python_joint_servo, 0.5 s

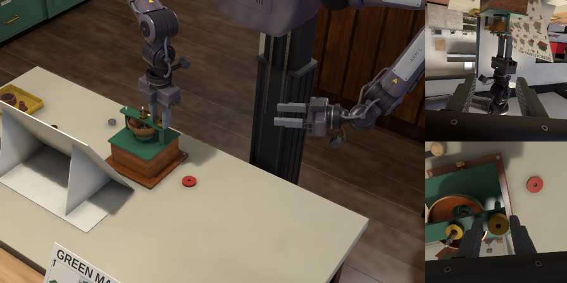R joints 95 14 -107 91 -74 4 168, 462 -18 176, 0 0 -100, 2 100 0, 35. L joints 50 107 -119 125 24 50 44, 281 242 229, 48 -87 -12, 88 48 0, 53. Torso joints 815. Base. Camera 1402 938 1200, -60 -49 -63, -65 76 3
right.servo_j([1.662, 0.248, -1.866, 1.595, -1.295, 0.076, 2.936])
right.gripper.move(0.035)
left.servo_j([0.878, 1.868, -2.082, 2.177, 0.427, 0.871, 0.767])
left.gripper.move(0.053)
torso.move(0.815)
base.move(0.000, 0.000, 0.000)

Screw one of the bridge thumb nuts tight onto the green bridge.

right.servo_j([1.664, 0.243, -1.866, 1.593, -1.295, 0.078, 2.933])
left.servo_j([0.878, 1.868, -2.082, 2.176, 0.428, 0.872, 0.767])
